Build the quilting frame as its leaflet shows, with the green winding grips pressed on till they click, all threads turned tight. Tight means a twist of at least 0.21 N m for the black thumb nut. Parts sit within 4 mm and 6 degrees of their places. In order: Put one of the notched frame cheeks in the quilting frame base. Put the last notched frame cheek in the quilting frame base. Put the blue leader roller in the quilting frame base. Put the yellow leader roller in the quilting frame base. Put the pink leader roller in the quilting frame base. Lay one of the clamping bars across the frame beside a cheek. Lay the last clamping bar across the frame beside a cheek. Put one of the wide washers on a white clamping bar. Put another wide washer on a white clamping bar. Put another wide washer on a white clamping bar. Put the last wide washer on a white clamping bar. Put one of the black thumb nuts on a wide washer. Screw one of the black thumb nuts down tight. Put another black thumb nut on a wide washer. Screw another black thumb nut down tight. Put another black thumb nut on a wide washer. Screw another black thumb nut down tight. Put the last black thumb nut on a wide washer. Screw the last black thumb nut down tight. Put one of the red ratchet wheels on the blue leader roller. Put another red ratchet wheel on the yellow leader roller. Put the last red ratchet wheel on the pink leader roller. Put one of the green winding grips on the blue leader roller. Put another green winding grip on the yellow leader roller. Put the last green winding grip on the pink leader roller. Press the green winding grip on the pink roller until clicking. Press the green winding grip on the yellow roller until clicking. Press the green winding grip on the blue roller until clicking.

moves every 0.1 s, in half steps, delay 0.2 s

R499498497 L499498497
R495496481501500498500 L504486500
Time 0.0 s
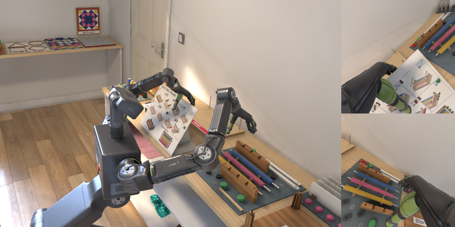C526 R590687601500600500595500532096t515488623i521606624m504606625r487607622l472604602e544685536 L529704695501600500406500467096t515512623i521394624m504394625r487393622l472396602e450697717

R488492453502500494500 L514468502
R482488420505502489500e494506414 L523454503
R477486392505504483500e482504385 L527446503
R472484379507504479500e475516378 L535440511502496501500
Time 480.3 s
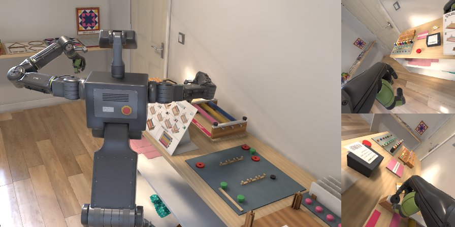C526 R543729779500600500452500588013t514526624i515564625m506544566r490542559l479540553e559673684 L377670722501600500475501403016t517474607i517431608m506456574r490460566l478461560e316658659

Rt492498500i507503500m500500503
Rt487503500i513498500r500499502l500500502
Rt485507500i515493500m500500502r500499502
Rt489509500i510492500m500500502l501500502
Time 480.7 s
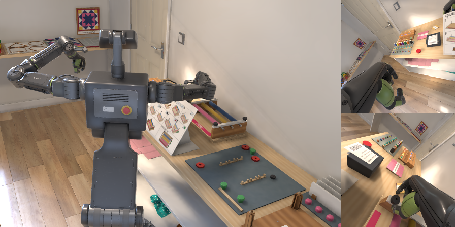C526 R542729779499600500452500588018t511523624i518568625m506544568r490542560l479540555e559673684 L377670722501600500475501403016t517474607i517431608m506456574r490460566l478461560e316658659

Rt497508500i503492499r500500502
Rt504509500i497492499
Rt507508500i494492498m500500501
Rt506504500i495495499
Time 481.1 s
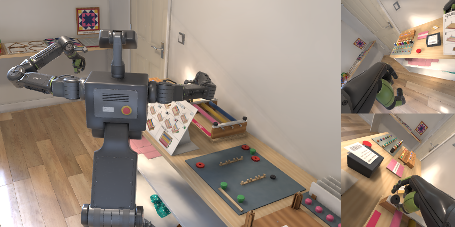C526 R542729779499600500452500588005t497532624i531559625m506544570r490541563l479540557e559673684 L377670722501600500475501403016t517474607i517431608m506456574r490460566l478461560e316658659

Rt506502500l500500501
Rt507502500i496497499m500500501
Rt508502500i495498499r500500501
Rt509502499i494498498
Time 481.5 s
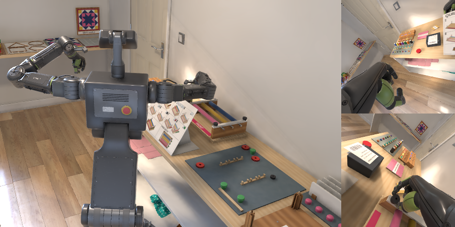C526 R543729779499600500452500588003t501533624i528558625m506544571r490541563l479540558e559673684 L377670722501600500475501403016t517474607i517431608m506456574r490460566l478461560e316658659

R500498498t510503499i494498498
Rt510504498i494497498
Rt509505499i494496499
Rt508506499
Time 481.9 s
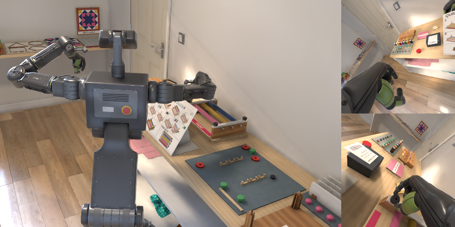C526 R543729779499600500452500588010t507528625i522562625m506544572r490541564l479540558e559673684 L377670722501600500475501403016t517474607i517431608m506456574r490460566l478461560e316658659

Rt504499500i497502500
Rt502496500i499505500
Rt501496500i500506500
Rt495498500i504504500
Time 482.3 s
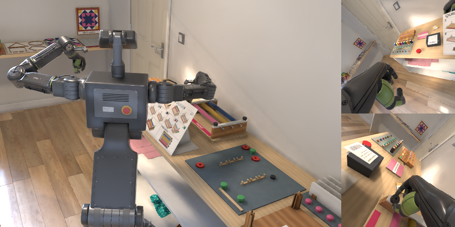C526 R543729779499600500452500588014t513525625i516564625m506544572r490541564l479540558e559673684 L377670722501600500474501403016t517474607i517431608m506456574r490460566l478461560e316658659

Rt489501500i510499500
Rt485506500i514494500
Rt487508500i513492500
Rt494509500i506492500
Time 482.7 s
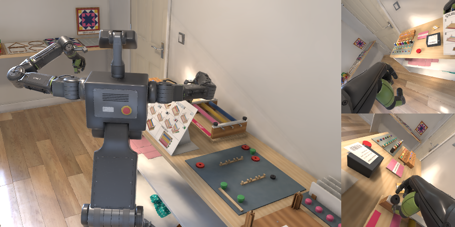C526 R543729779499600500452500588018t506523625i523568626m506544572r490541564l479540558e559673684 L377670722501600500475501403016t517474607i517431608m506456574r490460566l478461560e316658659

Rt502509500i499492499
Rt506509499i494491498
Rt507505500
Rt506503500i496496499
